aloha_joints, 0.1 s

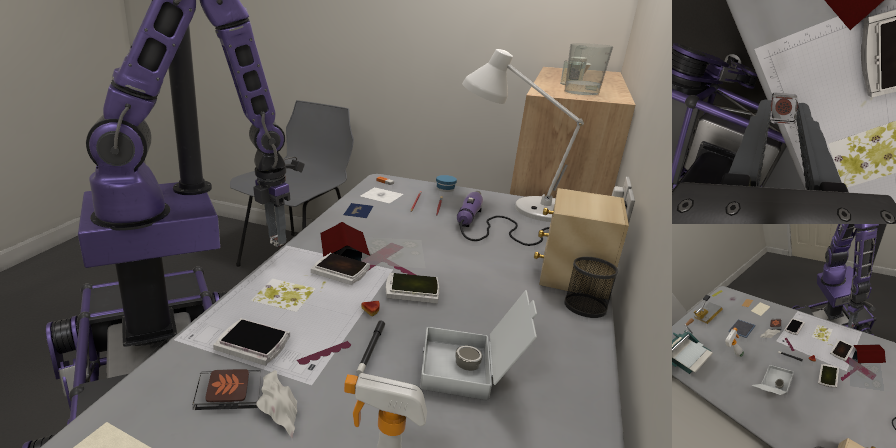R joints -81 22 6 143 -3 11 159, 33 311 59, -2 7 -100, 94 34 1, 26. Torso joints 69. Camera 1112 29 592, -85 34 -41, 36 93 2
[-1.418, 0.383, 0.098, 2.495, -0.054, 0.192, 2.780, 0.33, 0.069]

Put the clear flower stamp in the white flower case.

[-1.414, 0.381, 0.097, 2.491, -0.051, 0.197, 2.780, 0.01, 0.069]
